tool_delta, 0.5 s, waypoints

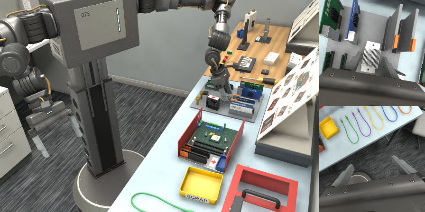R -321 624 690, 35 88 -31, -66 0 -75, 110. L 303 807 1207, 38 90 -20, -46 0 -89, 60. Base. Camera 857, -2 58 81, 100 3 0

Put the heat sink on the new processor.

R500500500 L492500518500500500500 B500500500
